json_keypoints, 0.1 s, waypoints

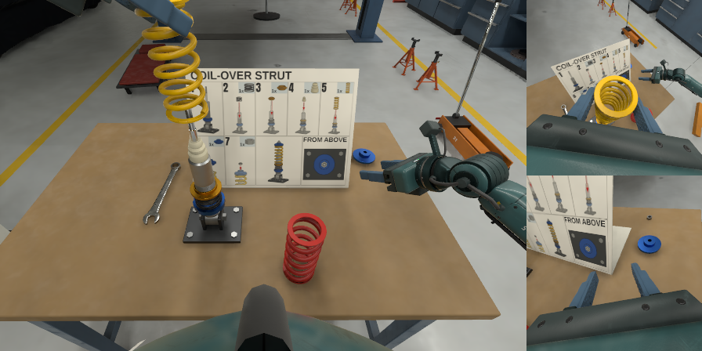R 553 -267 98, 69 40 -60, 50 -87 0, 60. L 457 119 440, 54 -54 -65, -71 -71 -1, 64. Base. Head 0 45. Camera 111 0 521, 71 0 -71, 0 -100 0
{"right": {"points": [470.0, -314.8, 170.1, 533.5, -232.7, 97.9, 572.9, -301.8, 97.8]}, "left": {"points": [392.4, 184.0, 517.0, 427.7, 89.7, 439.3, 487.2, 149.2, 439.8]}, "base": [0.0, 0.0, 0.000], "head": [0.002, 0.785]}

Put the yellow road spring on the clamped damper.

{"right": {"points": [532.4, -341.4, 149.4, 600.7, -263.1, 77.3, 636.4, -334.2, 77.8]}, "left": {"points": [389.3, 181.9, 463.6, 431.5, 92.4, 386.2, 481.9, 147.2, 386.1]}, "base": [-0.6, -0.2, 0.000], "head": [0.012, 0.786]}
